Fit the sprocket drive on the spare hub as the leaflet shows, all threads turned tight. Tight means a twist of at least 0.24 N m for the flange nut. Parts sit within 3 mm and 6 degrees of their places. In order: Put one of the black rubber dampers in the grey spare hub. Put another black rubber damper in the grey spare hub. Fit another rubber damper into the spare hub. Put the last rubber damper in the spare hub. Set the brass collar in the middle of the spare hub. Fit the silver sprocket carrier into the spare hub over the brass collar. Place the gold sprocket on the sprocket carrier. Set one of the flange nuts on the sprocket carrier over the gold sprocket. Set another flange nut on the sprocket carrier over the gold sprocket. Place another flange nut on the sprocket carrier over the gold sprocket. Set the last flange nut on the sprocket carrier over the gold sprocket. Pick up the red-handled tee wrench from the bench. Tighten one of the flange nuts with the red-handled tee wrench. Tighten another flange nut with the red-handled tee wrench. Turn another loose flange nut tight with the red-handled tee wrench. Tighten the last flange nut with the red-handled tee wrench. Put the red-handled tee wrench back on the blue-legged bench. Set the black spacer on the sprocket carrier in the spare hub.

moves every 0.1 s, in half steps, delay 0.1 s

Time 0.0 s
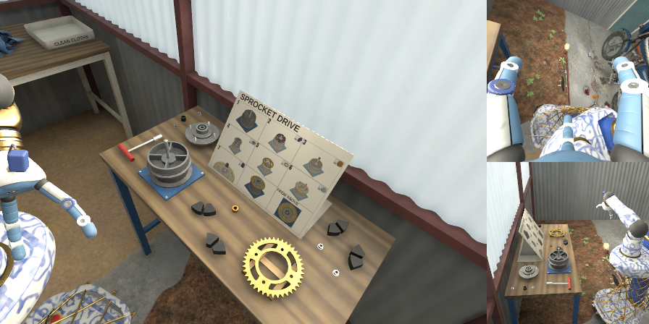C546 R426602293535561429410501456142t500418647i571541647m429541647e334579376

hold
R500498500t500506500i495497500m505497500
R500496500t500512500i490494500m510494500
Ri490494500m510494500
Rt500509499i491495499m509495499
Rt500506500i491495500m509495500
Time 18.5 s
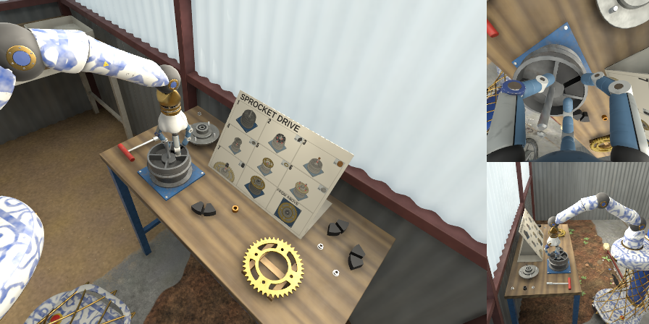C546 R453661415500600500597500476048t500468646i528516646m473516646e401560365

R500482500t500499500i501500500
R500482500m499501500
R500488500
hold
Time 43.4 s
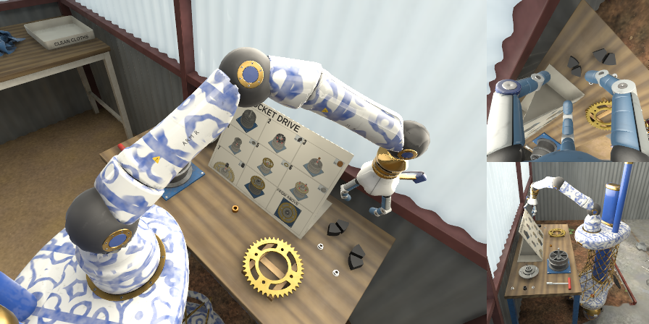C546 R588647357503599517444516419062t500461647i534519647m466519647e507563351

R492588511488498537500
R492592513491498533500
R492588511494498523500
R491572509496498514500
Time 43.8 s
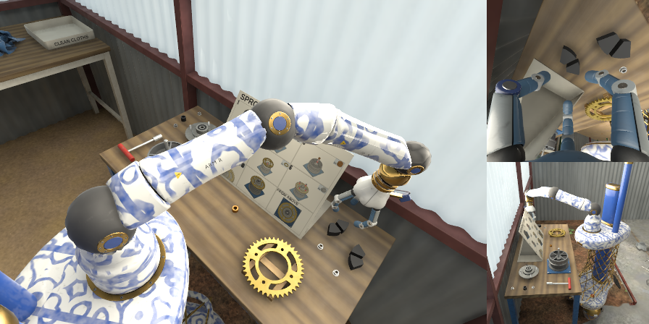C546 R585665359480598509443496418062t500461647i534519647m466519647e519584348

R493554505
R500536502
R502518500
hold
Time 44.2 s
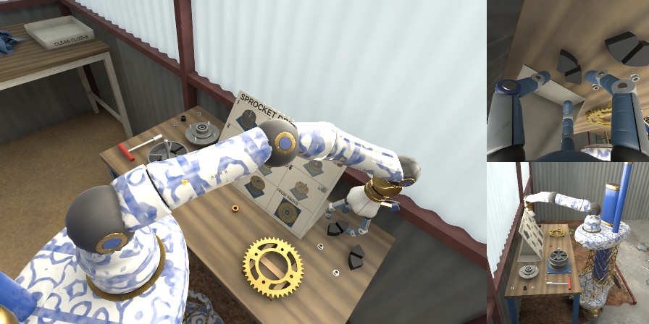C546 R585674359477597508444494417062t500461647i534519647m466519647e521590348

hold
hold
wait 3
R500514502
R500528502
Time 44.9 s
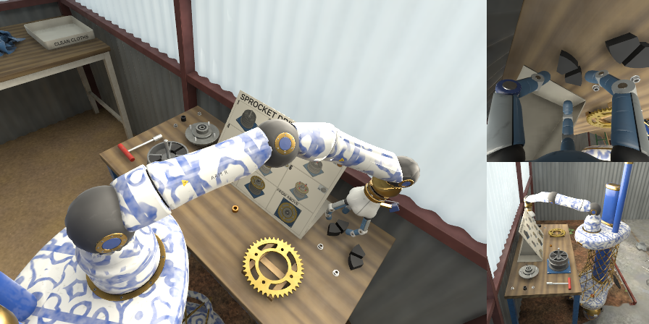C546 R585674359478597508444494417062t500461647i534519647m466519647e521591348

R500538502
R500538502
R498532502
R498524500
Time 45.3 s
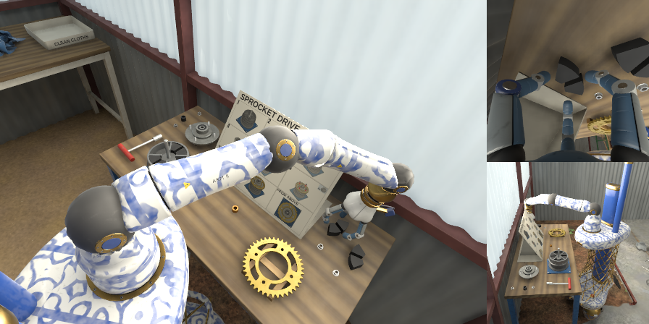C546 R585682360477597508444494417062t500461647i534519647m466519647e522595348

R500512500
hold
Ri501500500
hold
Ri501500500
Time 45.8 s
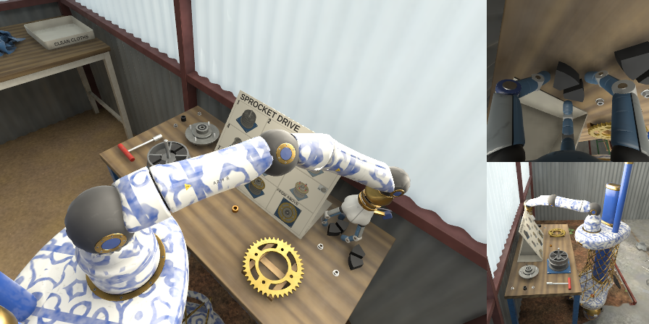C546 R585684360478597508444494417062t500461647i533519646m466519647e522596348

hold
Ri502500501
hold
Rt500503500i499499501m503499500
Rt500509500i494496500m507496500
Rt500512500i490494500m511494500
Rt500511500i490494500m510494500
Rt500503499i497498499m504498499
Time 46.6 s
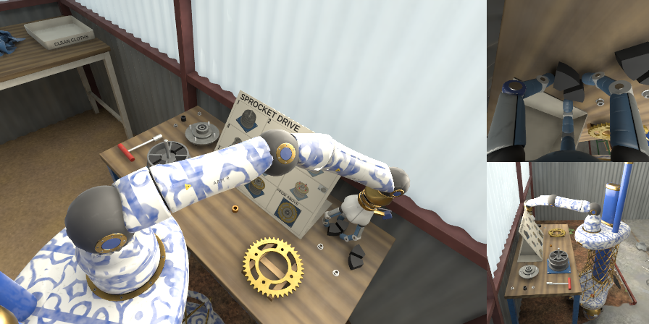C546 R585684360478597508444494417044t500470647i526516647m474515647e522596348

Rt500503498i495497498m506496497
hold
Rt500507498i492495498m508495497
hold
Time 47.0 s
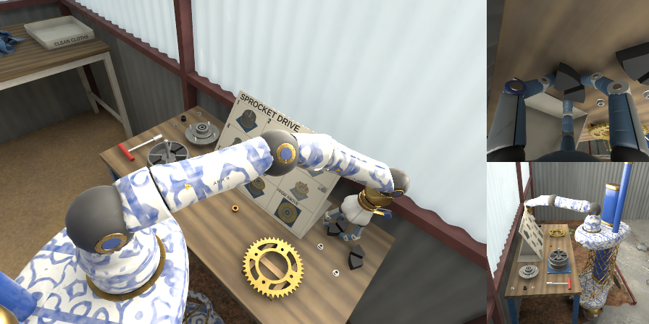C546 R584684360478597508444494417043t500471646i526515646m475514646e522596348

Ri493496498m507496498
hold
R502500500
R512498502
R524498502
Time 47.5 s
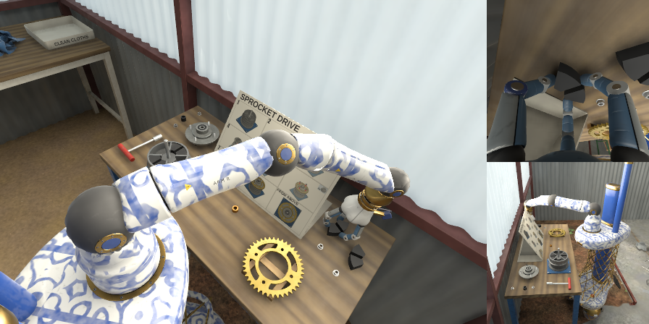C546 R585684360477597508444494417042t500471646i525515646m475514646e523598347

R530498501
R526500500
R514500500
hold
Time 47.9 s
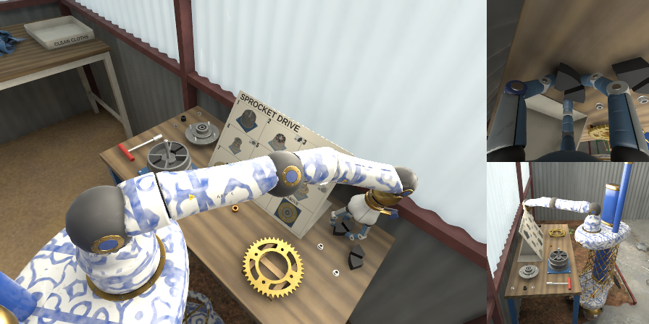C546 R590684360477597508444494417042t500471646i526515646m475515646e526608338

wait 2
Rt500504499i495497498m506497498
Rt500501500i498499500m502499500
Rt500499500i501500500m499500500
Rt500499500i501501500m499501500
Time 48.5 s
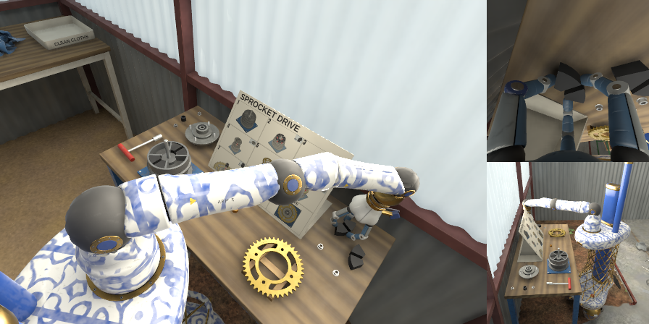C546 R591684360478597508444494417043t500471647i526515647m475515647e526608338

Rt500498500i502501500m498501500
Rt500498500i502501500m498501500
Rt500494500i505503500m495503500
Rt500493500i506503500m494504500
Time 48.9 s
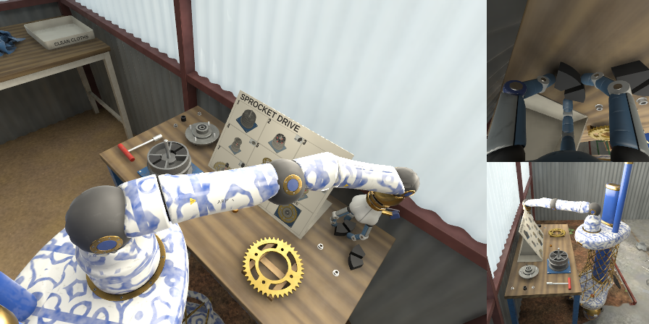C546 R591684360478597508444494417048t500468647i528516647m472516647e526608338

Rt500494500
Ri504502500
hold
Rt500499500i503502500m499500500
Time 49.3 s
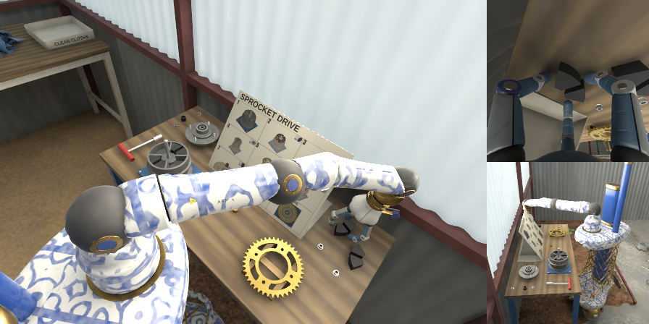C546 R591684360478597508444494417061t500461647i533519646m467520647e526608338

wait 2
R502484500500500498500
R502468500497502493500
R499460504493502481500i500500501
R495464505488500470500i499499500e441394594
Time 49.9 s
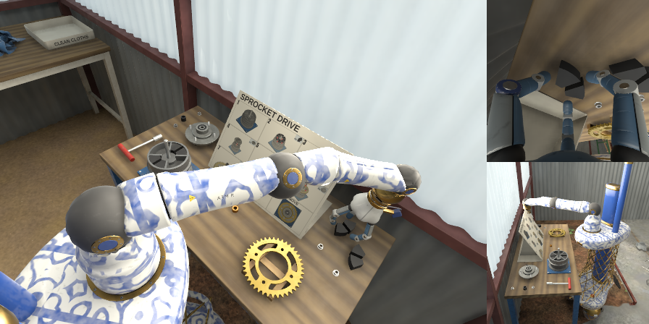C546 R591680360481598507443495418063t500461647i535520646m466519647e523597346

R491480503488500470500e445424581
R496496499491500478500
R498502498494500489500
hold
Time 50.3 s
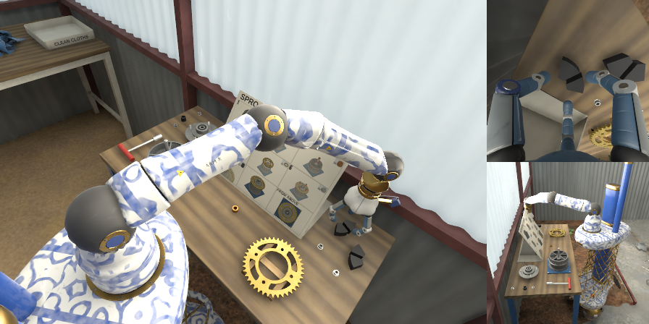C546 R590677360499600501443500418062t500461647i534520647m466519647e514586357

hold
hold
hold
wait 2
R500516500
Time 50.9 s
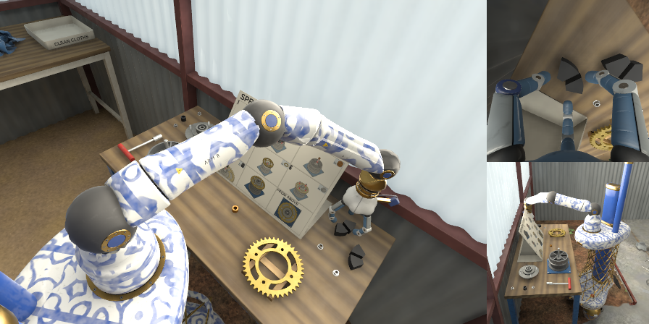C546 R590677360500600500443500418062t500461647i534520646m466519647e514586358

R498528500
R498532500500502500500
R498524500
R500514500
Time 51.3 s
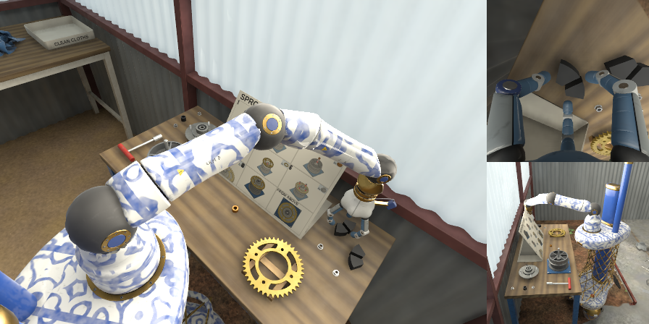C546 R590682360500600500442499419062t500461647i534520646m466519647e515589358

hold
hold
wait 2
Rt500506500i495497500m505497500
Rt500511500i490495500m510494500
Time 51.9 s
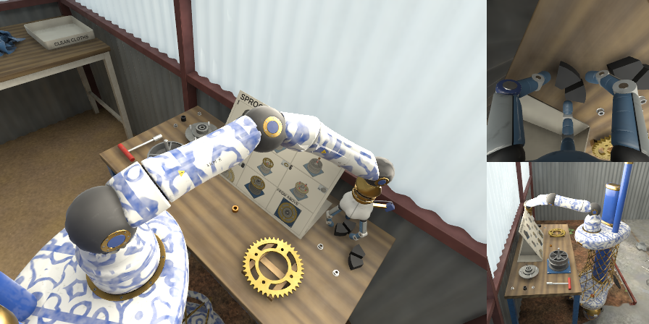C546 R590683360500600500442500419062t500461647i534520646m466519647e515589358

Rt500512500i490494500m511494500
Rt500502500i499499500m502499500
Rt500504499i495497498m505497498
Rt500505498i493496497m507496497
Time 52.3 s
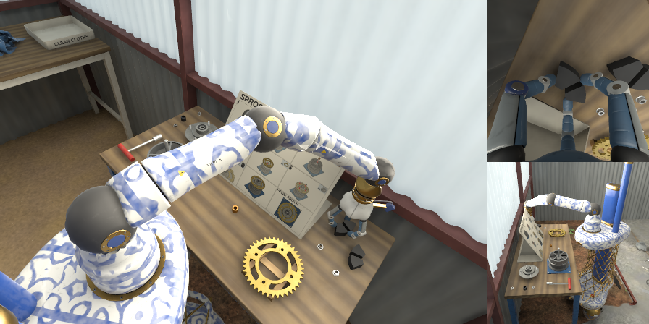C546 R590683360500600500442500419045t500470647i527516647m474515647e515589358

Rt500506498
Ri493496498
hold
hold
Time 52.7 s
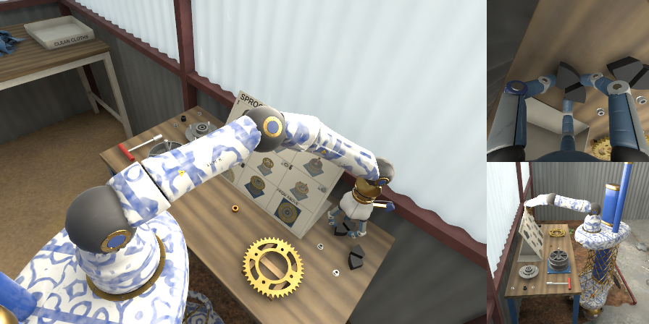C546 R590683360500600500442500419042t500472646i526515646m475514646e515589358

R500480498
R501458496503500496500
R503432494504500488500
R507412493507500481500
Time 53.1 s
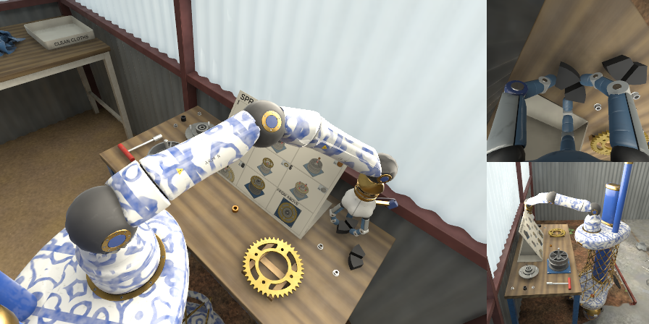C546 R591675359504600501442503419042t500472646i526515646m475514646e513582358

R507402491511500471500
R508402489512500463500
R504408486510500459500e438404498
R504408486510500459500
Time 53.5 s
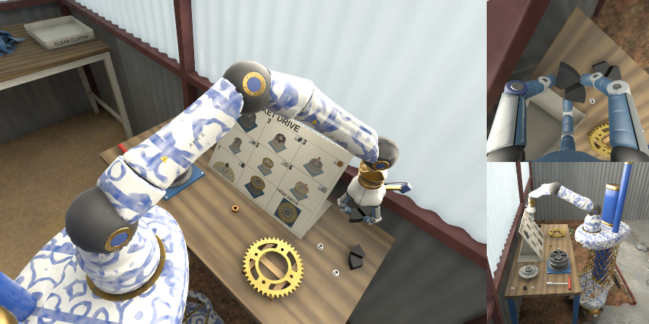C546 R593655358528595510446524420042t500472646i526515646m475514646e501561358

R504394488510498461500
R497382491505494466500
R474378500495480477500
R450386512484464487500
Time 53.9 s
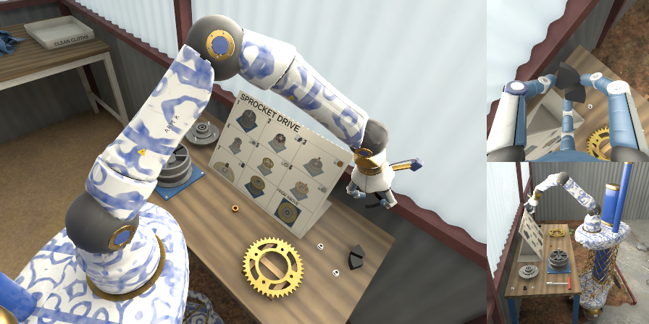C546 R592631357549585516459539417042t500472646i526515646m475514646e487543352

R423418525477452492500
R406456534473444494500
R397486539473438494500
R392504542473436494500
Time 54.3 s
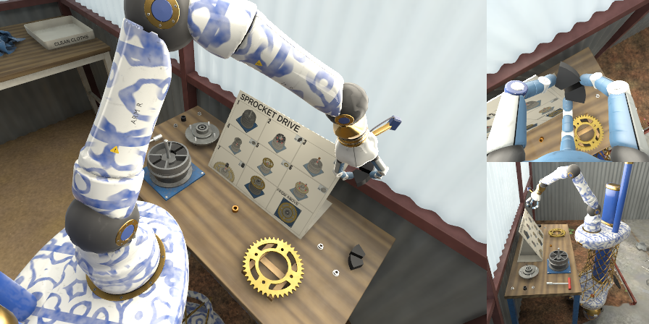C546 R573620363548585520498524403042t500472646i526515646m475514646e470530343

R390512542473436494500
R390514544473436492500
R390516542475436492500
R392516542477436492500
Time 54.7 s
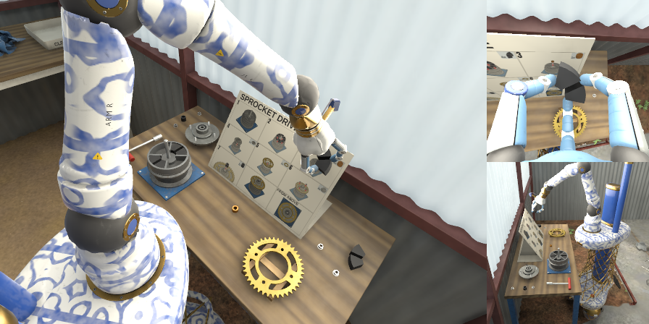C546 R550622372543587525543505410042t500472646i526515646m475514646e459524333

R392514542479436491500
R392512542481436489500
R392512542481436489500
R392512542483436489500m507498498
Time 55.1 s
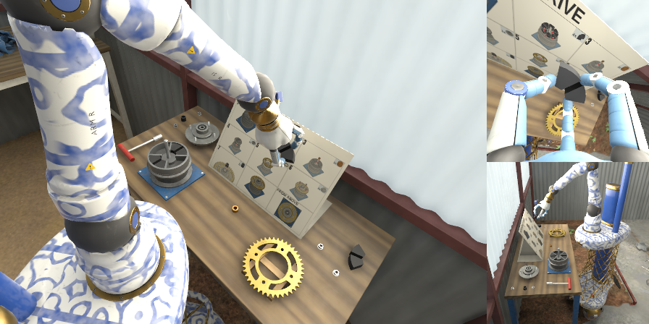C546 R527625381537587532579488440042t500472646i526515646m475514646e453521321

R392512542485436490500
R393512540485436490500
R393512540487436490500
R392512542487434490500
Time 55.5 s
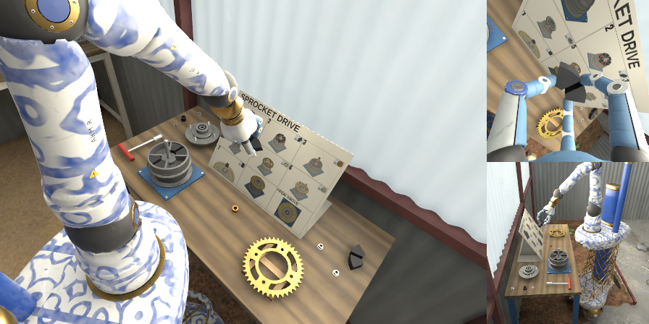C546 R505628390528588538596476484042t500472646i526515646m476514646e452520314

R393510540487434490500
R395510540487436490500
R395510540490436488500
R395512540490436488500
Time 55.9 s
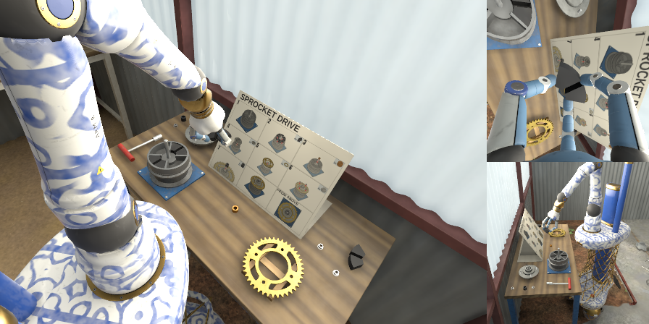C546 R482631399517590541589468532042t500472646i526515646m476514646e451520316

R395510540483436491500
R399510541477438494500
R404510542468440497500
R407510540462442500500
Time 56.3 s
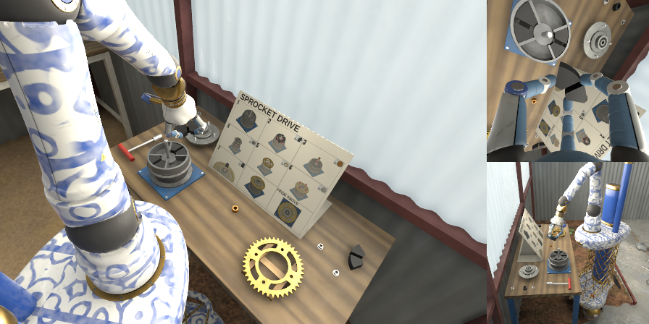C546 R461633407506595530563473573042t500472646i526515646m476514646e445521326

R407510540460442500500e448528589
R411514541462444498500e448536589
R428532531470456499500e457538582
R454550521480470501500
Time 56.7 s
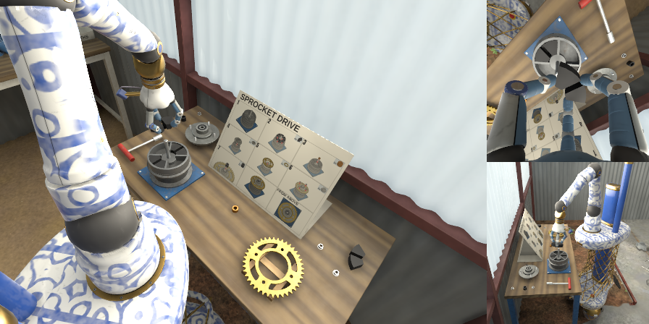C546 R443637414501600504530496595042t500472646i526515646m476515646e435528345

R478550511490484500500
R493538503
R500520500
hold
